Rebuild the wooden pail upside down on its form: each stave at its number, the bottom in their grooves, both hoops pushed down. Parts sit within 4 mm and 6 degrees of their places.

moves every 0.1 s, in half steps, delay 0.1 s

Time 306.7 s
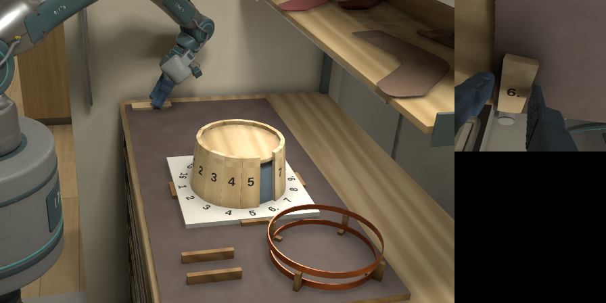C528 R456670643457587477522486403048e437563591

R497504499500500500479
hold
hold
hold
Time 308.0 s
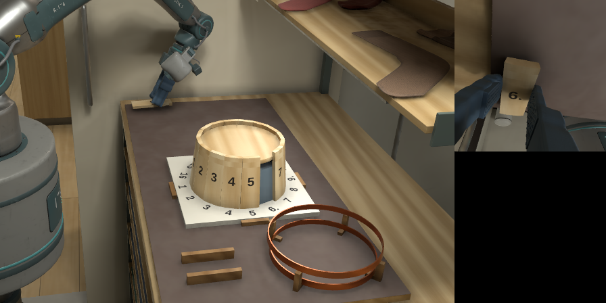C528 R457666640460588475524484404037e437560590

R516430404491474480500
R521432396491470478500
R525434394490468476500
R527438393492466475500
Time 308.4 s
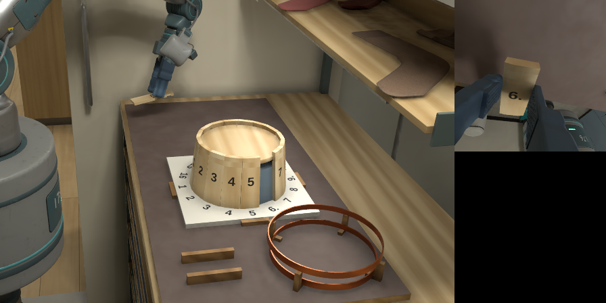C528 R460653621478591465538475411037e431540581

R528442397493466477500
R529448399491464478500
R531450403491464480500
R530454405494462481500
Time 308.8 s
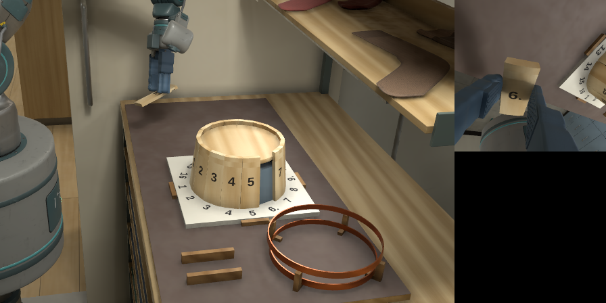C528 R466642601502591458553464423037e424523570

R530456407494462481500
R531460409495462483500
R532464411495462483500
R533466408498460484500
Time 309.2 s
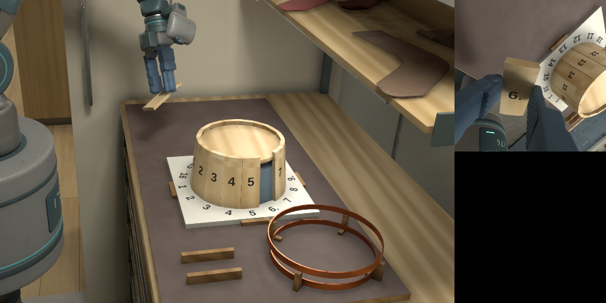C528 R472634583523588459566455440037e417511557

R535468407498460486500
R538470404501460487500
R541474401502462488500
R544478397506464489500
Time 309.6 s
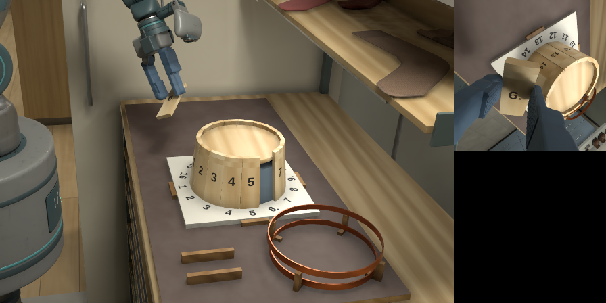C528 R480628565542585468575448460037e410502542

R545482396507466491500
R547488396510470492500
R552492396513474495500
R555496399516478498500
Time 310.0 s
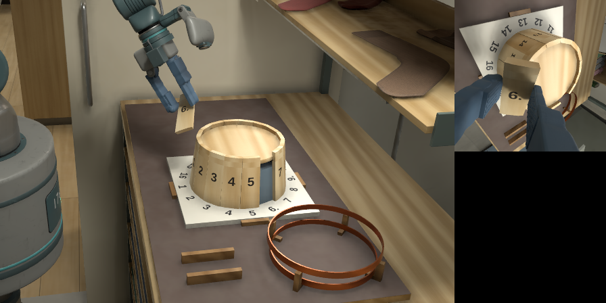C528 R489626544552584484580445475037e405497526

R559500402517480499500
R562506409520482500500
R565510416523482503500
R566514425526480506500
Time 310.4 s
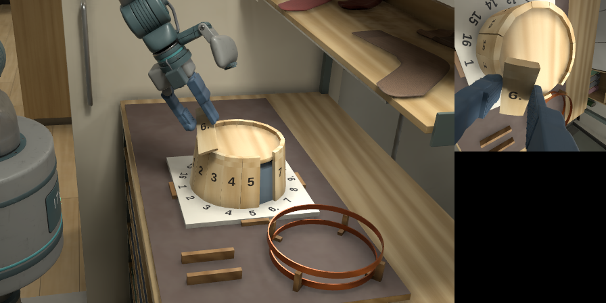C528 R501627525553585502583449480037e408497516

R565518434530478509500
R562520446531478513500
R561520459531476513500
R555520470529476512500
